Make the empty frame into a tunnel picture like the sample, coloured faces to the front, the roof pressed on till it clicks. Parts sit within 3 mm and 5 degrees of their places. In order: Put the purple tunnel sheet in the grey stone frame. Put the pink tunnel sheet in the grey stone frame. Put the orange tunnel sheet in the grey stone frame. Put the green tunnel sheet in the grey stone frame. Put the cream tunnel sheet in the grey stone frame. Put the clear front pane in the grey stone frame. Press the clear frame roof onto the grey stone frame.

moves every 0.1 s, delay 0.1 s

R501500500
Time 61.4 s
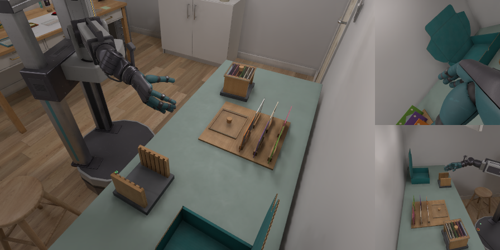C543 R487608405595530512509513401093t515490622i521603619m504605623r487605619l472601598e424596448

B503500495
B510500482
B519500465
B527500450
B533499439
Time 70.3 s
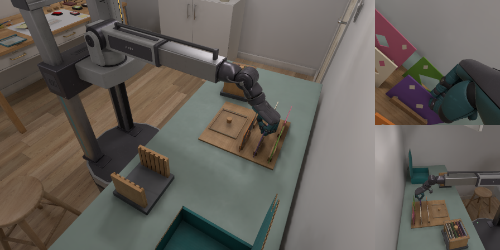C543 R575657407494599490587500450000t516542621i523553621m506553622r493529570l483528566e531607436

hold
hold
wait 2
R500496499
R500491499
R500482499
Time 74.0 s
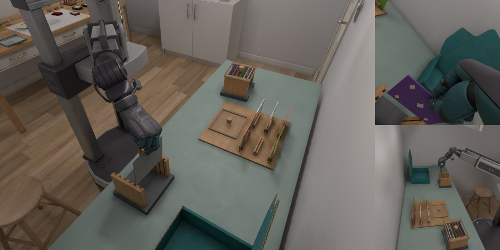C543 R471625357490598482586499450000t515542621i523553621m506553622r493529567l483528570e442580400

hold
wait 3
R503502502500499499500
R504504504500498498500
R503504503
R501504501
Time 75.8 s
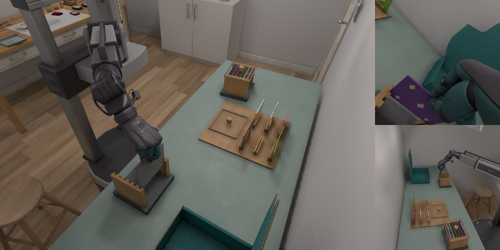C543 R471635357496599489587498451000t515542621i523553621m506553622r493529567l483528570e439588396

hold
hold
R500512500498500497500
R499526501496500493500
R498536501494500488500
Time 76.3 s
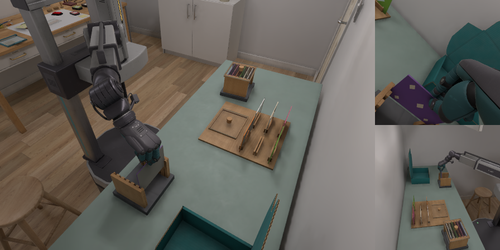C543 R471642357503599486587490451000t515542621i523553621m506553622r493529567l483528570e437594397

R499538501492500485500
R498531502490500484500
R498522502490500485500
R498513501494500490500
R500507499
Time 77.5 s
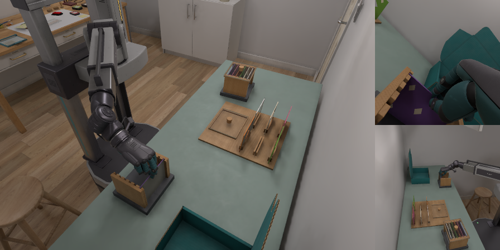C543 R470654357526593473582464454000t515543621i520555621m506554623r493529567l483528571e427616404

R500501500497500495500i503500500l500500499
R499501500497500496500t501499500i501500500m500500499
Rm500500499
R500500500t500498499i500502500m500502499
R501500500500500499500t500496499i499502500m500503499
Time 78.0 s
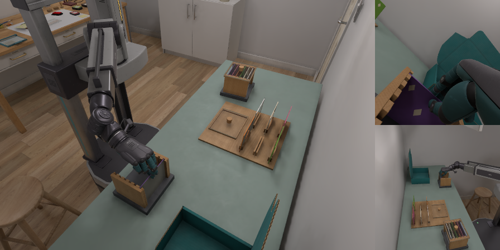C543 R470654357531590469579458456002t515540621i523558622m506557623r492529567l482527570e425618406

Rt500496499i499503500m500503499
Rt500497500i500501500m500501500r500500502l501501500
Rt500498501r500500505l500501500
Ri501499500r500500505l501501500
Rt500500501r499502508l501502500
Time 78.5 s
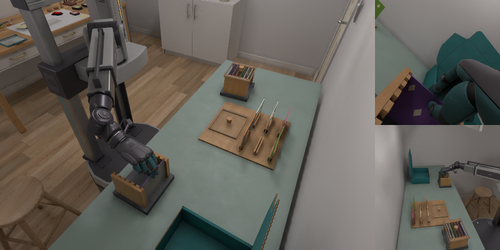C543 R470654357532590469579457456009t515536621i523560622m506560623r492529569l481528570e425618406

R500497500t500496501i500503501m500504500
R499491501r499502505
R501485503499500499500i500503501l501502500
R508481506497500496500t500499500r500501502
R520481511496500493500
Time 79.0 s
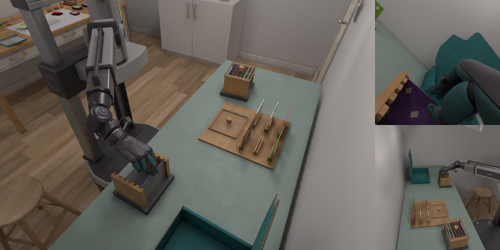C543 R470650358533589468578456456016t515532622i523563623m506563623r492531577l482530570e425615408

R536486520495500491500r500500501l501501500
R549491528495500491500l500501500
R554496531495500493500
R555498531496500494500l500501501
R556499530497500496500
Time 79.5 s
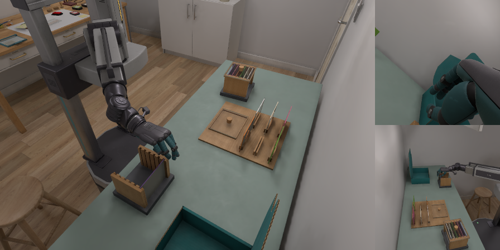C543 R492644370544581461571442461016t515532622i523563623m506563623r492531578l482532570e441617422

R556500530
R555500530500500499500
R555500530501500500500
R556500530502500502500
R556499530502500504500
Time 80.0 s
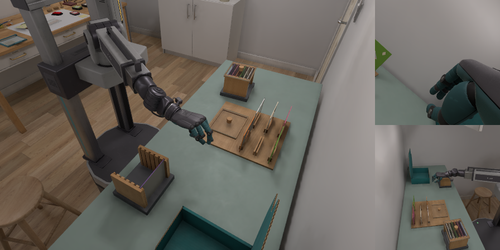C543 R521644386545580460570441461016t515532622i523563623m507563623r492531578l482532571e465617435

R556499530503500506500
R556499529504500507500
R557499529505500508500
R556499529506500509500
R556499529506500510500
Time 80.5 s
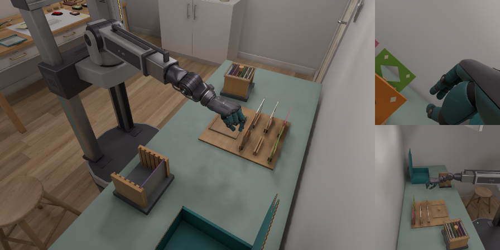C543 R550643402534587466577453457016t515532622i523563623m507563623r492531578l482532571e494611445

R556499528506500511500
R557499528507500511500
R556499528508500512500
R557499529508500512500
R556500529507500512500
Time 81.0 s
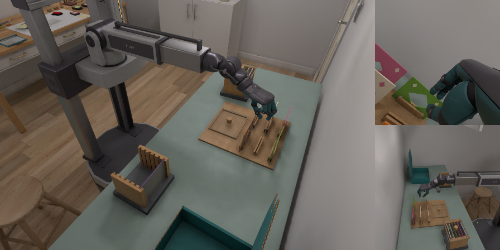C543 R579643417515596477584476452016t515532622i523563623m507563623r492531578l482532571e528601452

R556502528507500512500
R552505526507500511500
R541511520506500509500
R527515513504500506500
R514515507502500503500
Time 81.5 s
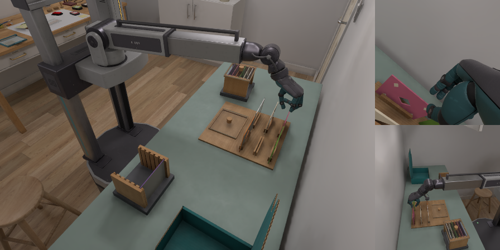C543 R604647431495599488586498450016t515532622i523563623m506563623r492531578l482532571e558599457

R505511502501499501500
R500505500
hold
R499500499
hold
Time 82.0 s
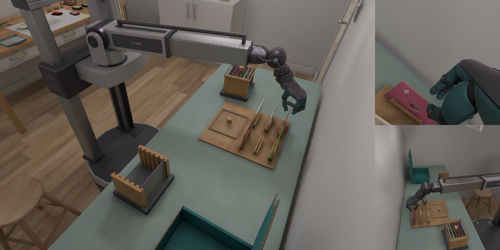C543 R606651433493599489587500450016t515532622i523563623m507563623r492531578l482532571e560601457

hold
hold
R499500498
R499499497
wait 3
R501509499t500503500i500496499m500498500
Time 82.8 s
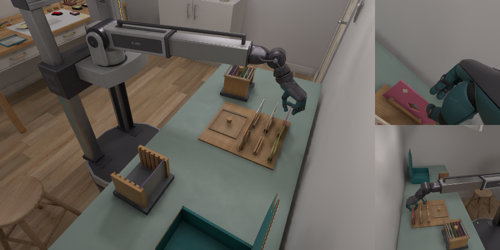C543 R606651432494599489587500450016t515532622i523563623m507563623r492531578l482532571e560601456

R502517499500501499500t500505500i500494499m500496500
R502517499i500496499m500496500
R500511500t500504500i500499500m500496500
R500505500t500504500i500498499m500496500
Rt500504500i500496499m500496500
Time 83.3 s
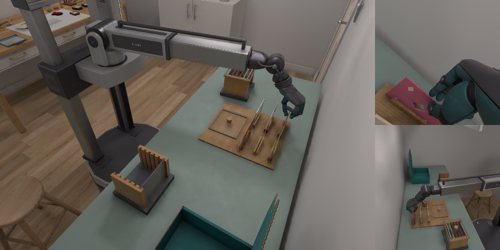C543 R607657432494599489586500450006t515537622i524558622m506559623r492531578l482532571e560607457

Rt500504500i500497499m500496500
Rt500499500i500503501m500495500
Ri500501500
Ri500503501m499500500
Ri500499500m500501500
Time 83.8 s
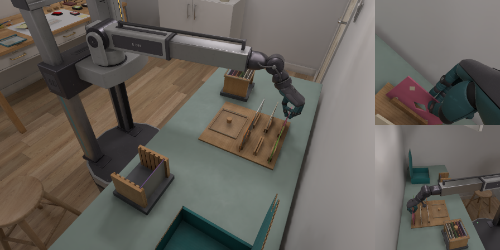C543 R607657432494599489586500450003t515537622i524557622m507553623r492531578l482532571e560607457

Ri500502501
Ri500499500
Ri500496499
hold
Ri500496499
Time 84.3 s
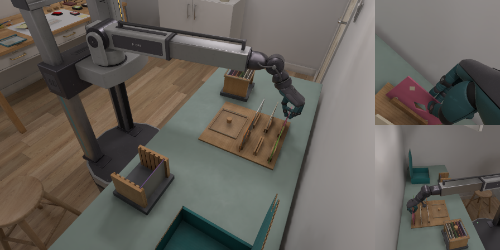C543 R607657432494599489586500450002t515538622i524555621m507555623r492531578l482532571e560607457

Rt501510497i499497499m499495498r500500499l501500500
Rt503527487i497489496m498486493r500499496l501500497
Rt507540474i495481491m498479487l502499496
Rt508541470i495478489m499477484r500499496
Rm502477485r500499496l502499496
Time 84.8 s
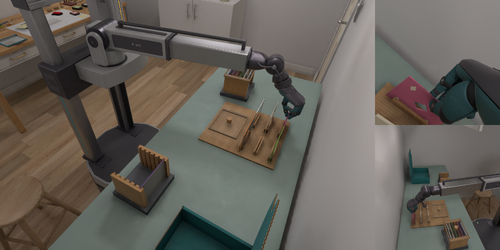C543 R607657432494599489586500450000t515542621i524552620m506553622r492530575l483531567e560607457

Rm499477485r500499496l501499496
Rt507540471r500499496l501499496
Rr500499496l501500496
Rr500499496l501500497
Rr500499496l502499505
Rl502499505
Rl501499506
Rl501500506
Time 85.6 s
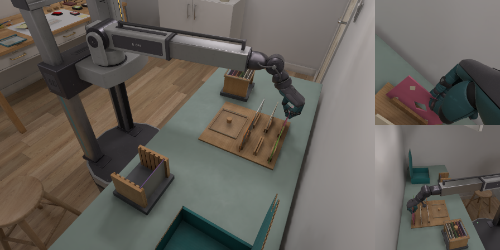C543 R607657432494599489586500450000t515542621i523552621m506553622r492528570l483528565e560607457

Rl502500506
Rl502501506
hold
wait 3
R500496499
R500490499
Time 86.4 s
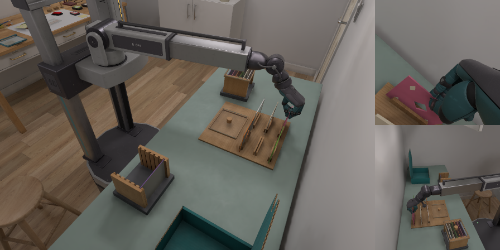C543 R607657432494599489586500450000t515542621i523553621m506553622r493528568l483528570e560607457

R499480499
R499470499
R497456498
R495446497499500499500
R487442494495500492500
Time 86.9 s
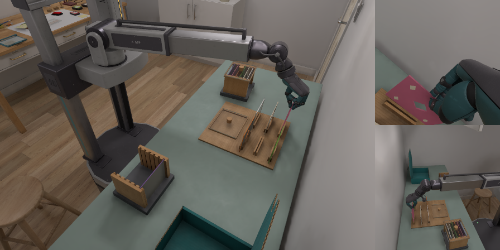C543 R606635431496599488586497450000t515542621i523553621m506553622r493528568l483528570e559591457

R477447490490500484500
R462465483488500480500
R451484478489500481500
R444497473490500484500
R443501472491501487500
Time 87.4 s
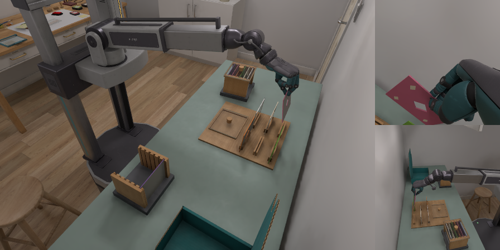C543 R587622422524593471581464453000t515542621i523553621m506553622r493528568l483528570e528589457

R444502472493501489500
R444502472494501491500
R444501472495501494500
R445501472496501496500
R446501471497501498500
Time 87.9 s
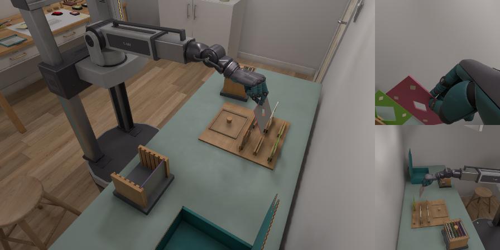C543 R555623406537584461573447457000t515542621i523553621m506553622r493528568l483528570e497596450

R446501471
R446501471500501502500
R447500471501501504500
R447500471502501505500
R448500471502501507500
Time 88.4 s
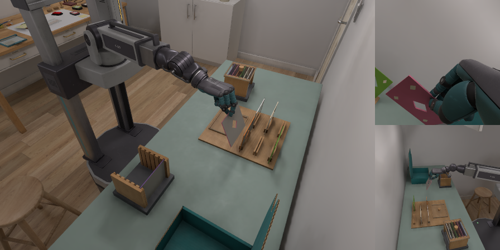C543 R527623391533586461575451456000t515542621i523553621m506553622r493528568l483528570e473596439

R448500471503501509500
R448499471504501510500
R448500471506501511500
R448499471506500512500
R448500470506500513500
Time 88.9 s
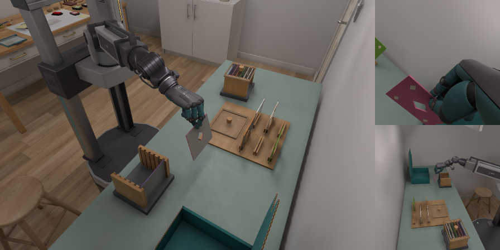C543 R501623378519593468582467453000t515542621i523553621m506553622r493528568l483528570e455589425

R449500470507501514500
R449500470508501515500
R450500471507501515500
R458501475506501513500
R468502481505500510500
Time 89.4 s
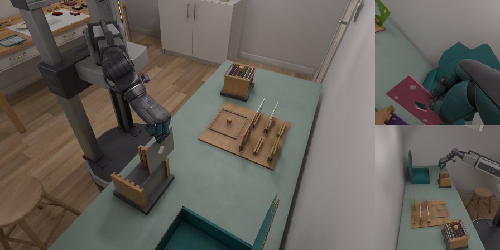C543 R474623364496598479586493450000t515542621i523553621m506552622r493528568l483528570e442581408

R480504487503500506500
R488505492
R495504497
R499501499
hold
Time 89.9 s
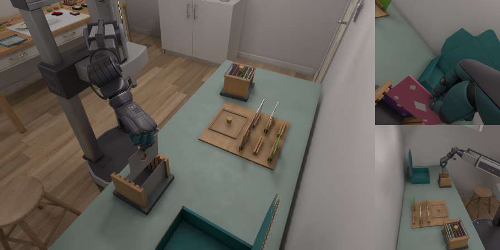C543 R467625360491598482586498450000t515542621i523553621m506552622r493528568l483528570e438580403

hold
hold
hold
R501500501
R502501501
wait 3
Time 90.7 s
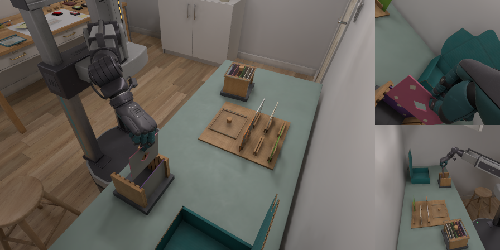C543 R468625360491598482586498450000t515542621i523553621m506552622r493528568l483528570e439581404

R501503501499499499500
R500507502497499498500
R500508502498499498500
R501508501
R502507501
R503506502
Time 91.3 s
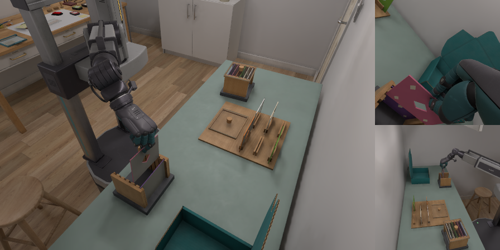C543 R468628361494598479587495451000t515542621i523553621m506552622r493528568l483528570e437585405

R502506502
R501509500
R498512495504500497500
R496513491507500495500
R496509492506500497500
